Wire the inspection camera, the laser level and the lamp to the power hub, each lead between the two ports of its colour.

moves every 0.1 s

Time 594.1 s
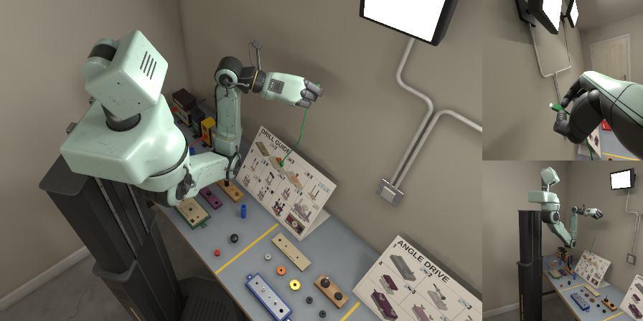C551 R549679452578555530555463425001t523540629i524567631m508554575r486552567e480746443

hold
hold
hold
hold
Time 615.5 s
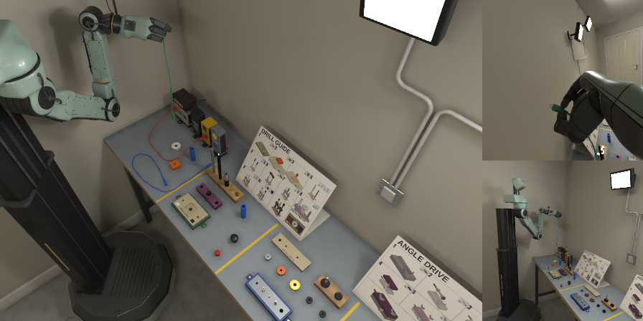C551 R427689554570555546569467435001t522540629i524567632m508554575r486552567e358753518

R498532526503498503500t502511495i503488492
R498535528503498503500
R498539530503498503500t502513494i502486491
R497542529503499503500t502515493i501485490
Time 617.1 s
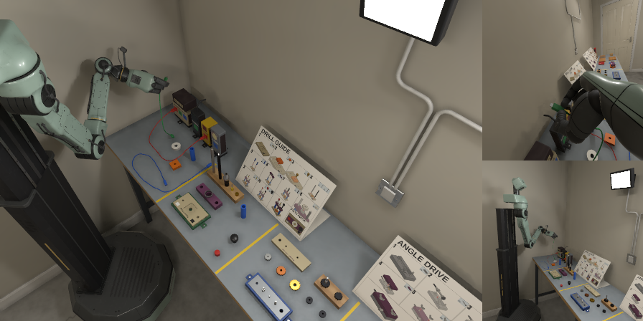C551 R409766570560564548571485431001t523540629i524567631m508554575r486552567e344774485

R486545482494502508500
R492546483494503510500
R497547485493504511500
R502548486493504511500
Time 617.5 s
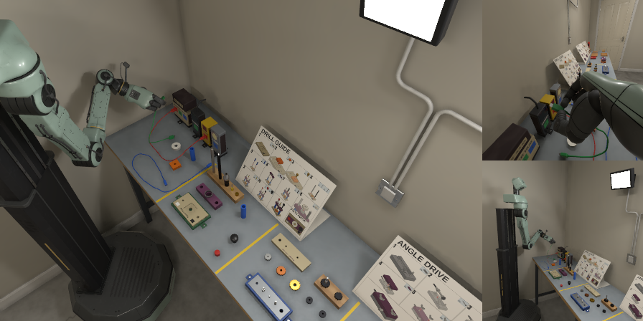C551 R404787562552576539569489429001t523540629i525567631m508554575r486552567e343776478

R507548488493504511500
R510547489492504512500
R512547491492504513500
R515546494493504513500
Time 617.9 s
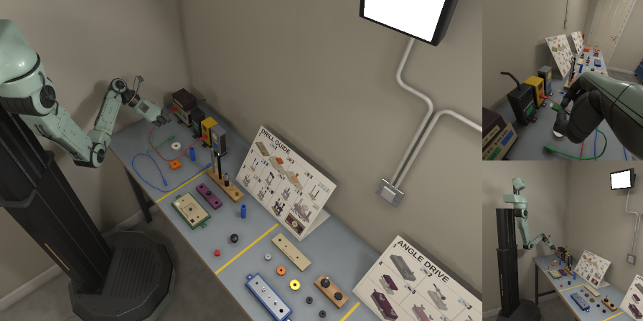C551 R408809557540588527566493426001t523540629i525567631m508554575r486552567e346776478

R519544497493505512500
R520540500494505511500
R520534502495504510500
R517527502496503508500
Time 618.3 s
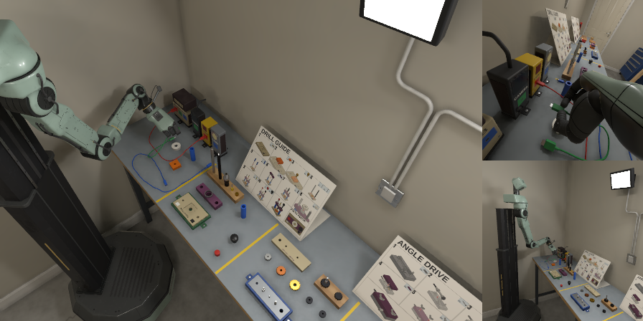C551 R416828556526595516562496421001t523540629i525567631m508554575r486552567e352772487

R514520502496503507500
R510514502497502505500
R507510501499501503500
R503506500
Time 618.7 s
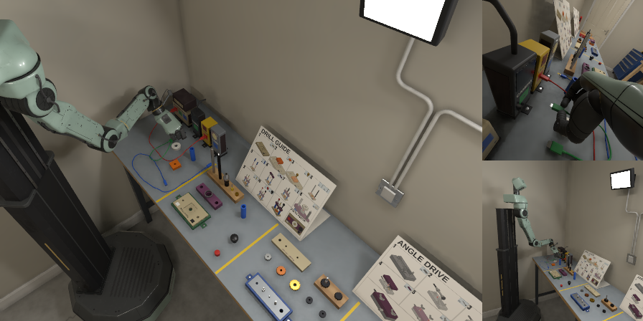C551 R420835557519598511559498420001t523540629i525567631m508554575r486552567e357769493

R501502500t502517491i503483489
R501500500500500500500t501513494i502487492m500501499r500500499
R501500500t501510496i501490494
Rt501510495
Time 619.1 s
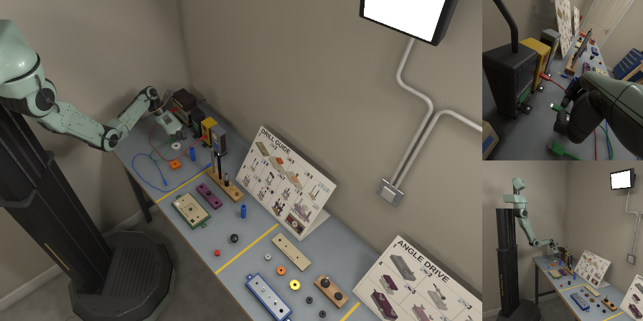C551 R421836557519598511559498419002t523540629i524567631m508555575r486552566e357769494

Rm500500501
hold
hold
hold
hold
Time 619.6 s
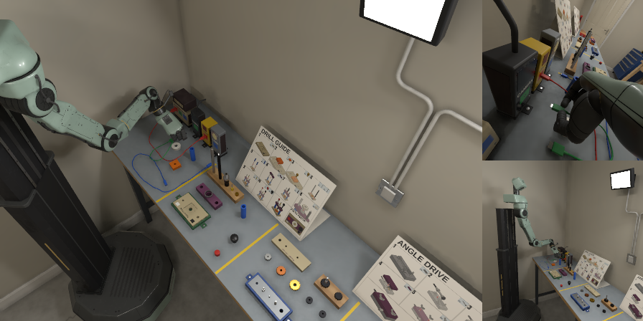C551 R421836557519598511559498419002t523540629i524567631m508555575r486552566e357769494

R499500500
hold
hold
hold
hold
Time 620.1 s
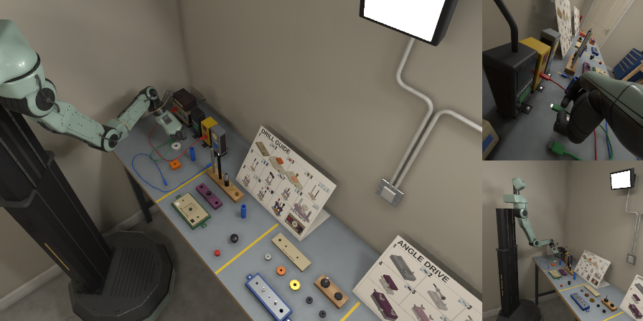C551 R420836557519598511559498419002t523540629i524567631m508555575r486552566e357769494

R506500506499500500500
R512500511498501500500
R515500514498501500500t501511495i502489493r500500501
R515500514498501501500t502513494i503487492
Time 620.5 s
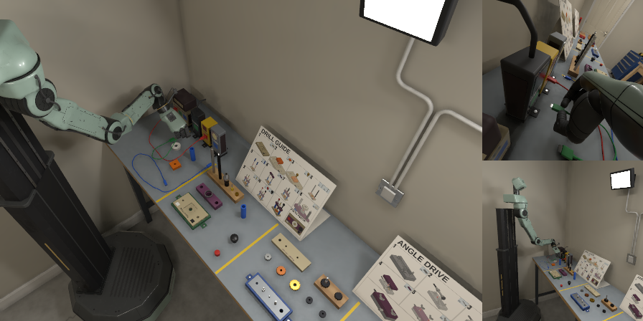C551 R426836562519598508558496419002t523540629i524567631m508555575r486552567e361765500

R513500513498501500500t501511495i502489493
R511499510498501500500t501513494i502487492
R509499507t502515493i503485491
R506499505t502517491i504483489
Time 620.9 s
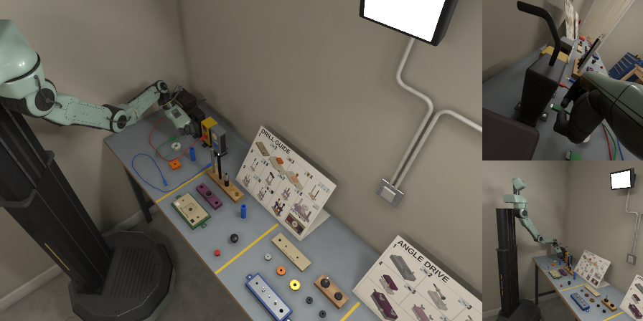C551 R430836566518598506557494418002t523540629i524567631m508555575r486552567e366758509

R504500503t502513494i503487492m500500499
R503500503t501510495i502490494r500500499
R503500502
R502500502m500500501
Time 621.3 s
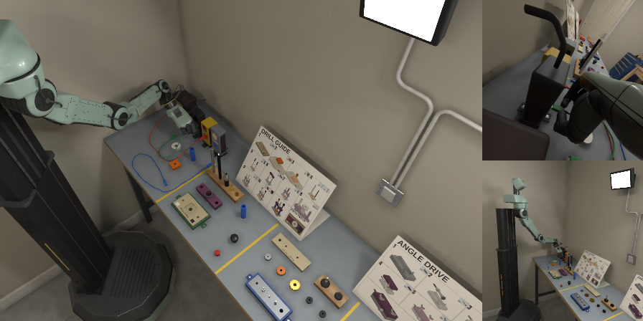C551 R432836567518598506557494418002t523540629i524567631m508555575r486552566e367756511

R502499502r500500501
R502499502
R502499503t502512495i503488493
R502500503t502514493i503486491
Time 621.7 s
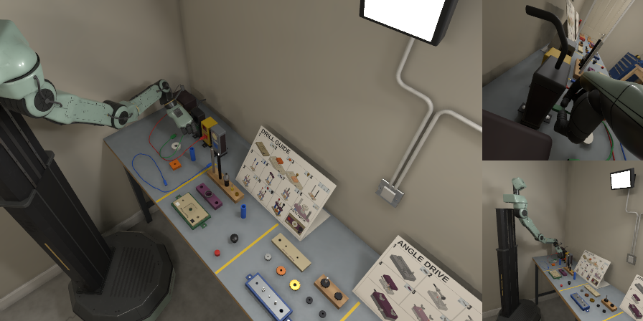C551 R432836567518598506557494418001t522540629i526568632m508555576r486552567e368755512

Rt503516493i503484490
Rt503517491i502482488
Rt504519490i503480487
Rt505521489i505480486
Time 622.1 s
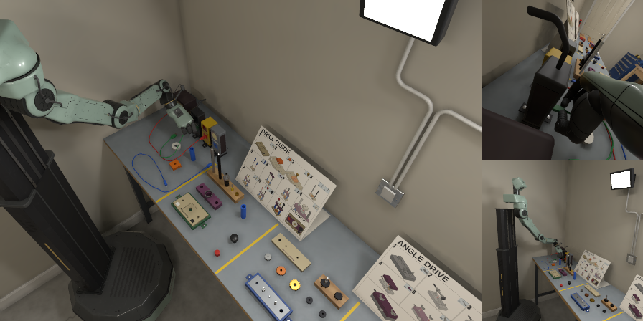C551 R432836567518598506557494418001t521541629i524568632m508555576r486552567e368755512

hold
hold
hold
hold
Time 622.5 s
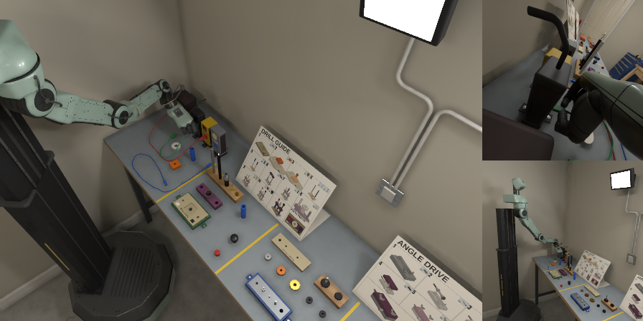C551 R432836567518598506557494418001t522541629i524568632m508555576r486552567e368755512

hold
hold
R501500502500503500500
R500500502500505500500
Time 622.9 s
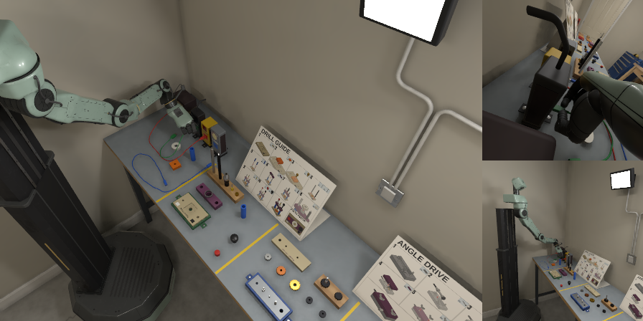C551 R432836567519598505555494417001t522541629i524568632m508555576r486552567e368754513

R500499502500506500500
R501499502500505500500
R502499503
R503499503
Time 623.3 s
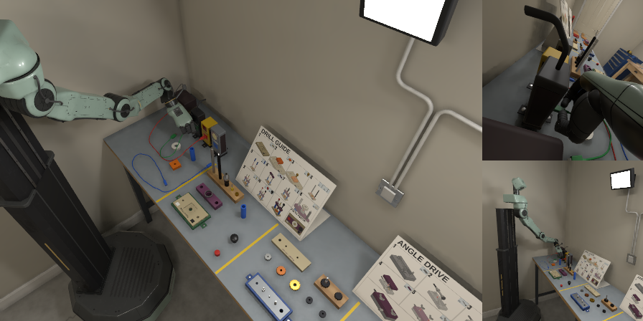C551 R432836568519598504551494414001t521541629i524568632m508555576r486552567e370750517

R504499504
hold
R505499505
R505500506
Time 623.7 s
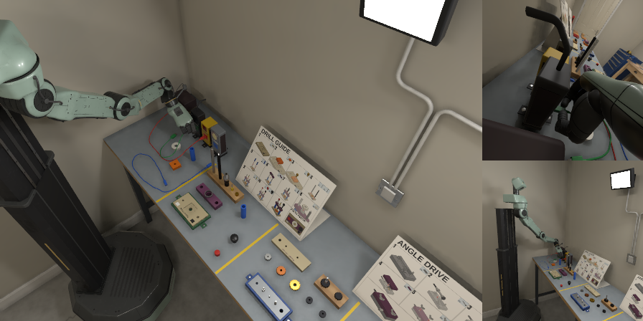C551 R432836568519598504551494414001t521541628i524568632m508555576r486552567e370749518

R506499506
R506499506
hold
R505500505
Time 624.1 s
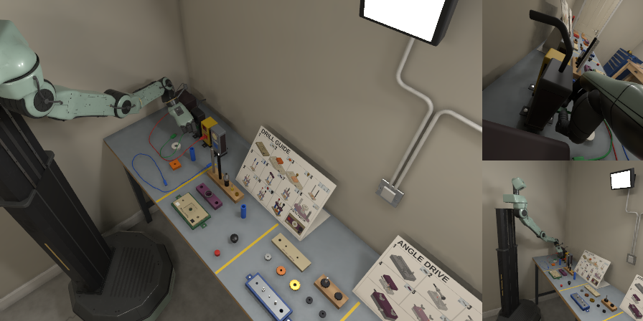C551 R433836568519598504550494414001t520541628i524568632m508555576r486552567e371747519

hold
R503499504501499500500
R503499504501497500500
R504500503500496500500
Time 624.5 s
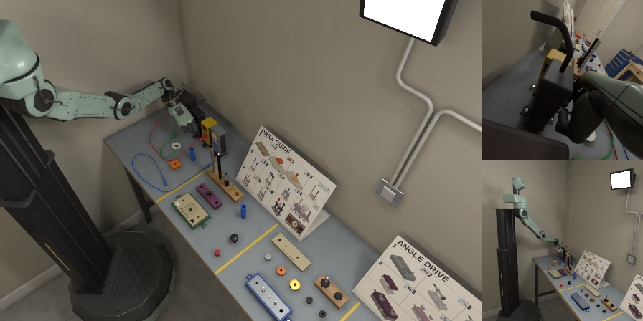C551 R434836568519598505553494415001t520541629i524568632m508555576r486552567e371748518

R504500503500496500500
R503499503501497500500
R503500504501501500500t508520490
R503500505500505500500
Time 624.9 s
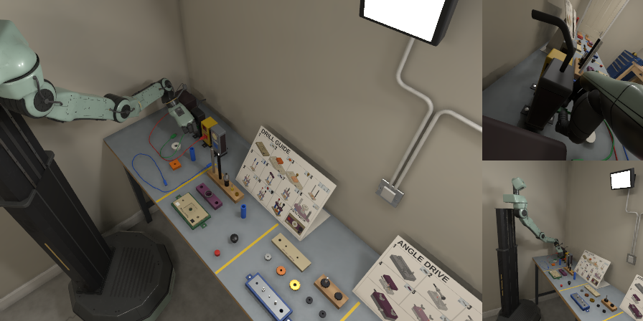C551 R434836568518598505553494416001t520541629i524568632m508555576r486552567e370750516

R502499506500507500500
R502499506500507500500
R502499505501505500500
R503497504501503500500e508478516
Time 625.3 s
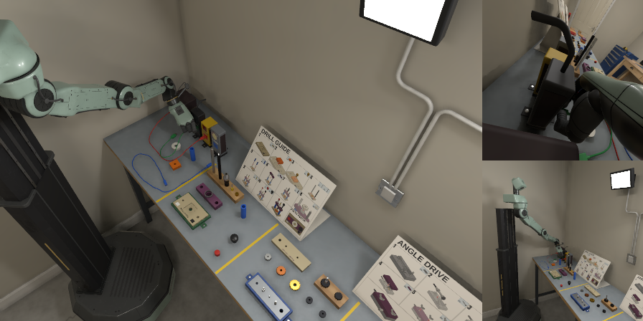C551 R433836569519598504546495411001t523541629i524568632m508555576r486552567e374740524

R503499502500501500500e504488508
R503498502500498500500e498507495
R503500501500496500500e494519486
R503499501500495500500
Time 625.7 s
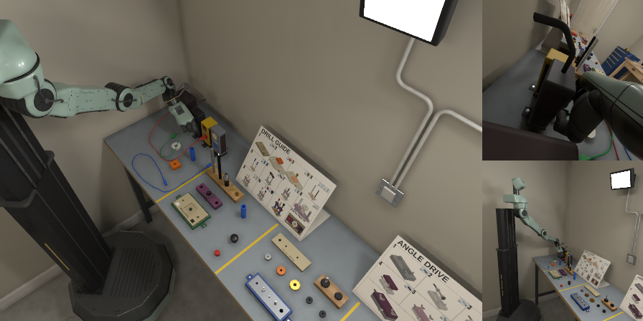C551 R434836569519598504549494413001t524540630i524567631m508555576r486552567e373742523

R503500501
hold
hold
R500500500t503521487i504481487
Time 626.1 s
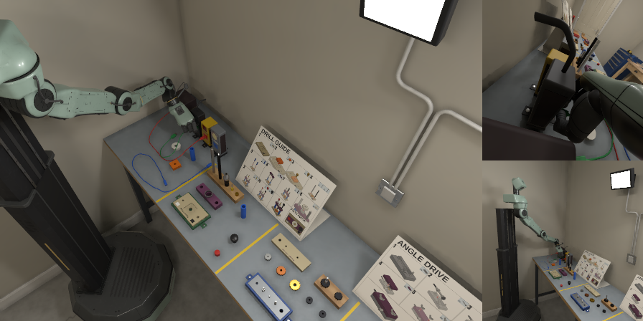C551 R434836569519598504550494414001t524540630i525567631m508555576r486552567e372745521

R497500498
R494500495
R491499493t502518490i503485491m500500499r500500499
R489499491t501514492i502489494
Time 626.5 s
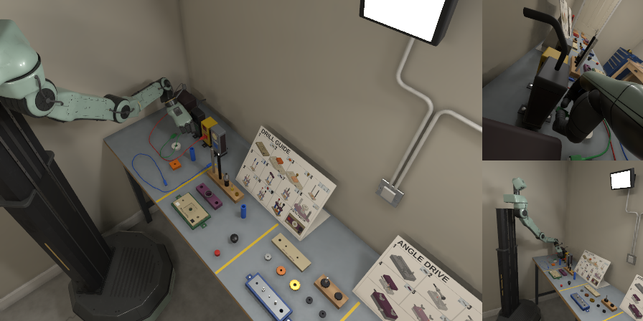C551 R431836567519598505550494414002t525540630i525566630m508555575r486552567e369751516

R488500490t500511494i501492496
R489500490t500513493i502490495
R491500491t501515491i502488493
R492500492t500515492i502489494
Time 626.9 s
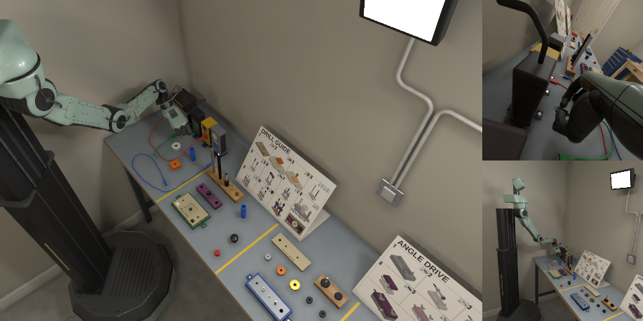C551 R426835563519598505550494414001t525540630i527566631m508555575r486552566e365758509

R493500493t500512493i500490494
R494500494t500511494i499491495
R495499496i502491496m500500501
R496500497r500500501
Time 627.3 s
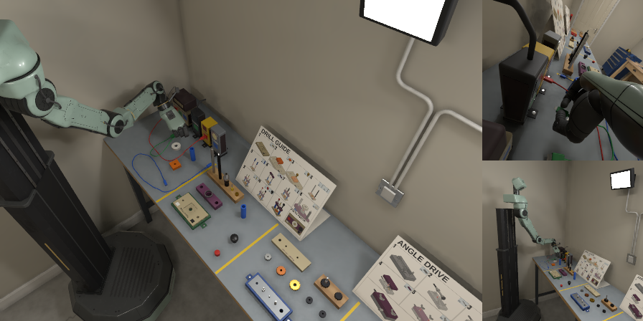C551 R424835561519598505550494414001t525540630i525567631m508555575r486552566e363761506

R498500498
hold
hold
hold
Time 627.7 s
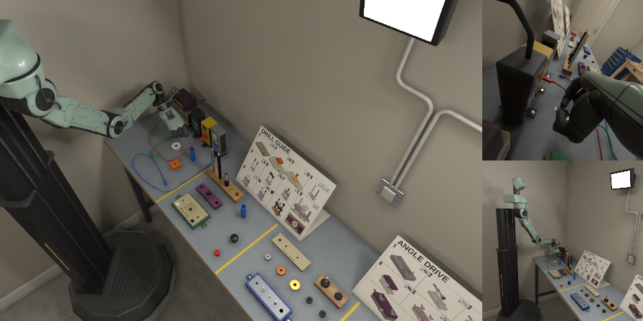C551 R423835561519598504550494414001t524540630i525567632m508555576r486552567e362761505

R498500502
R495502505501499500500
R493506508503498500500
R492510510504498499500
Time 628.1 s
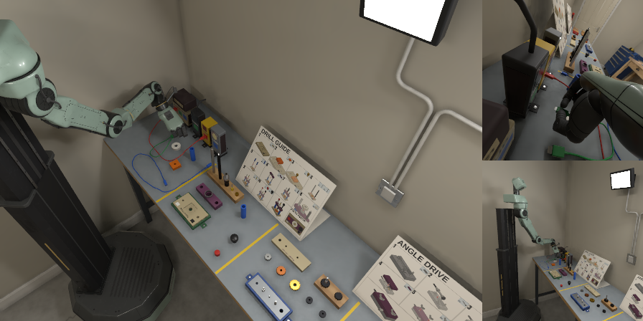C551 R421837563519598508552497414001t524540630i525567632m508555576r486552567e361761505

R491514513504497499500
R490517516504496499500t501512494i502490494
R490519516503496499500
R491519514t501514492i502488492
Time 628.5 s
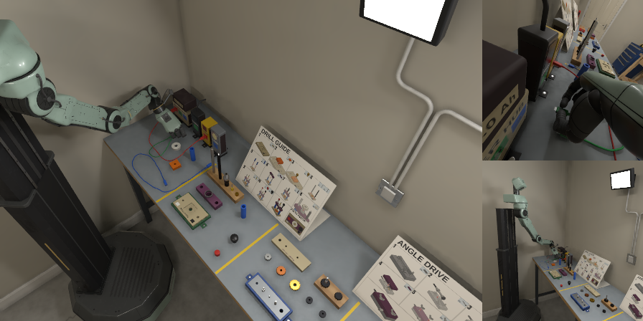C551 R417845570520597513556499417001t524540630i526567632m508555576r486552567e360759509

R493515509501498500500t501516491i501486491
R497510504t501517490i501484490
R499506501t501519489i499482488
Rt502517490i499484489
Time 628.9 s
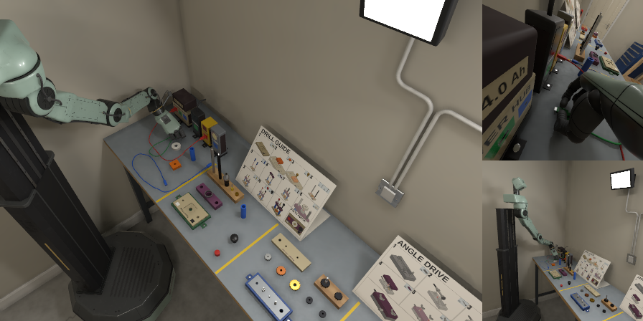C551 R416849572520597514557500418001t523541629i526567632m508555576r486552567e360755515

Rt503513493i501487492m500500499r500500499
Rt503510495i501490494
hold
hold
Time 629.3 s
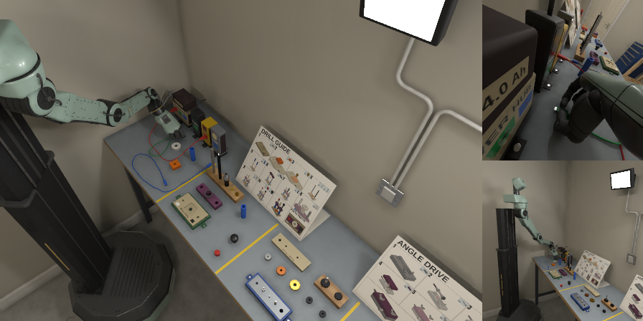C551 R416849572520597514557500418001t524540629i526567632m508555575r486552566e360755515

Rm500500501r500500501
Rt501508496i500493496
Rt500502499i500498499m500499500r500499500
Rt500499500i501500500m500500499r500500499
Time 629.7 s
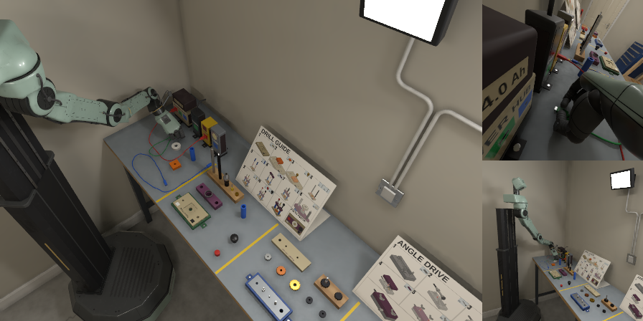C551 R416849572520597514557500418001t524540629i525567632m508554575r486552567e360755515

Ri501501500
Rt500499500i500502500
Rt500498500i500502500
Rt500496500i500504500
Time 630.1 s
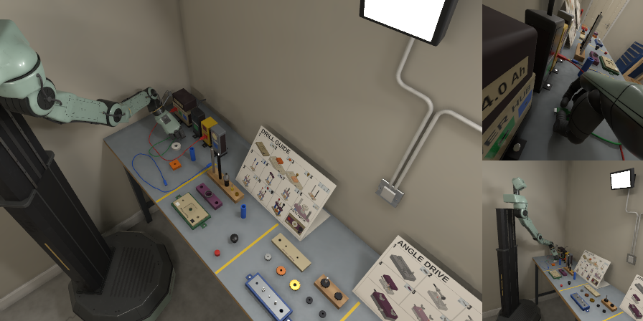C551 R416849572520597514557500418004t524538629i526569632m508555575r486552566e360755515

Rt500494500i499508499m500499505r500498504
Rt499492501i498510499m500497509r500496507
Rt499496499m500499510r500497508
Rt499499499m499500508r500498507
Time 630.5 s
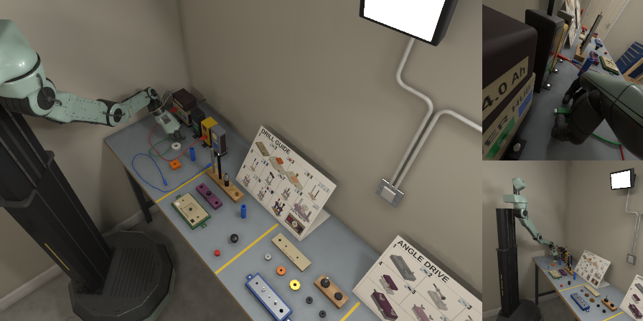C551 R416849572520597514557500418015t523531629i524579631m508552585r487548574e360755515

Rt499502499i499501500m499500506r500500506
hold
Rt500501500m500500502
Rr500500501
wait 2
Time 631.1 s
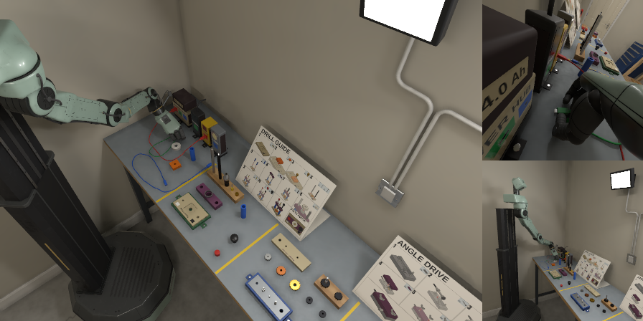C551 R416849572520597514557500418014t522533629i523580631m508552589r487548579e360755515

R494492496499500499500
R488484492499500498500
R484485488499500498500
R481490485
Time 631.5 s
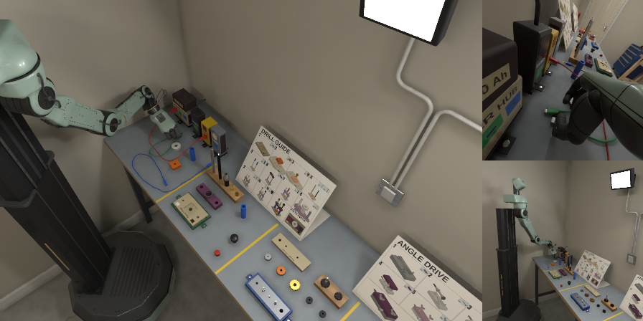C551 R410844568522597512557498418014t522533629i523580631m508552589r487548579e356761507

R483495486500500500500
R488499491501500502500
R494501495501500503500
hold
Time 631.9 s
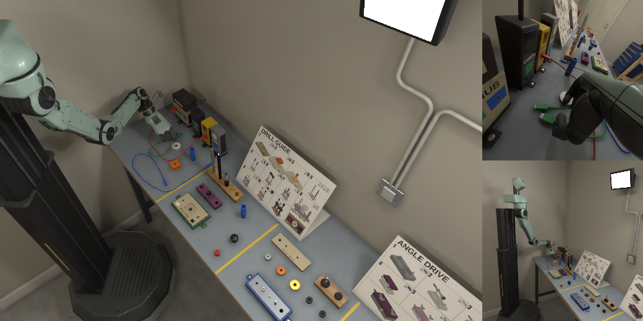C551 R406843565520597514557500418014t522533629i523580631m508552589r487548579e353766500

R500501500
hold
hold
R500500500500499500500
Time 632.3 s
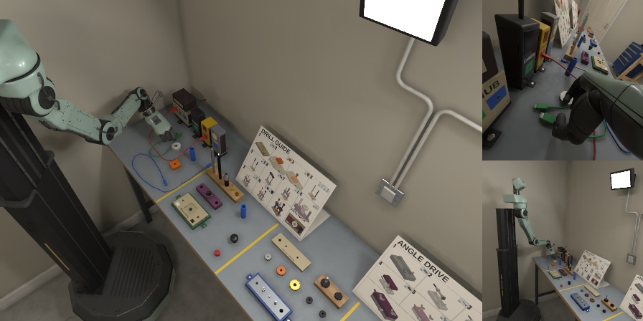C551 R406843565519597514557500418014t522533629i523580631m508552589r487548579e353766500

R499500502500494500500
R498501504500489500500
R498502505500485500500
R498502506500483500500
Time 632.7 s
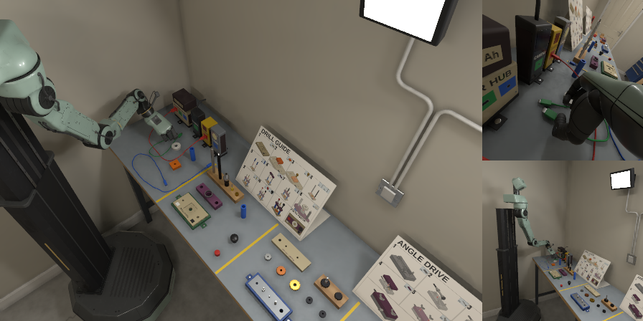C551 R405844567516597517571500430014t522533629i523580631m508552589r487548579e351769496

R497502506501482499500
R497503506501483499500
R498507504500487500500
R499509504500491500500
